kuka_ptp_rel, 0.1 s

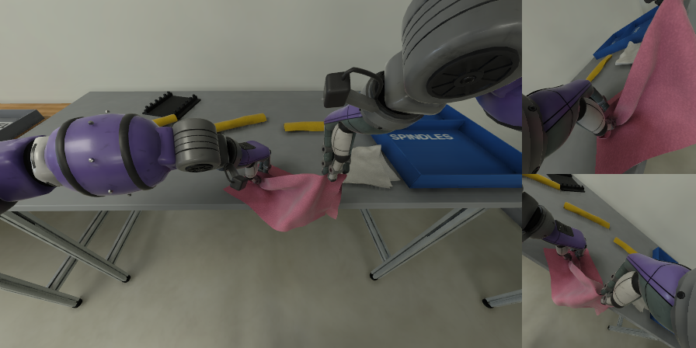R joints 137 52 -87 134 79 -89 80, 427 -125 1003, -14 0 -99, 99 3 -14, 0, tips 15 35 126, 22 48 125, 4 48 126, -13 47 122. L joints 111 41 -89 117 46 -53 49, 519 3 882, 13 -11 -99, -76 63 -17, 0, tips 16 -39 123, 21 -52 125, 4 -52 124, -13 -48 122. Torso joints 357. Base. Head 0 46. Camera 188 0 1238, 70 0 -72, 0 -100 0

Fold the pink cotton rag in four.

R: GRIP(0.6)
L: PTP_REL {A1 0.73, A2 -0.05, A3 0.56, A4 0.54, A5 0.28, A6 -1.88, A7 1.12}
